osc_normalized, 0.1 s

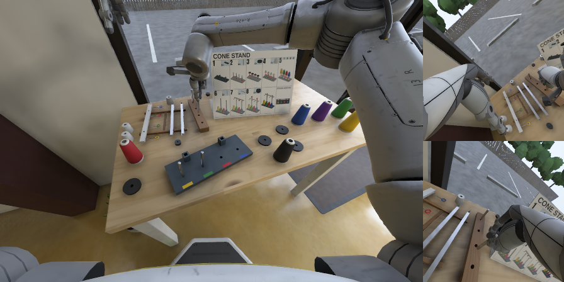R 696 51 140, 5 0 -100, 100 1 5, 0, tips 17 42 134, 26 56 135, 6 58 136, -11 47 60. L 596 226 411, 0 -1 -100, -98 -18 0, 104, tips 9 10 133, 25 -112 135, 6 -113 135, -11 -113 131. Base. Camera 135 0 475, 67 -1 -75, -2 -100 0

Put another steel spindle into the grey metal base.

[-0.132, -0.057, 0.016, 0.003, 0.002, -0.092, 1.00, 0.000, 0.006, -0.006, 0.000, 0.000, 0.000, 0.000, -0.006, 0.000, 0.000, 0.000, 0.000, 0.000, 0.000, 0.000, 0.000, 0.000, 0.000, -1.00, 0.000, 0.000, 0.000, 0.000, 0.000, 0.000, 0.000, 0.000, 0.000, 0.000, 0.000, 0.000, 0.000, 0.000, 0.000]
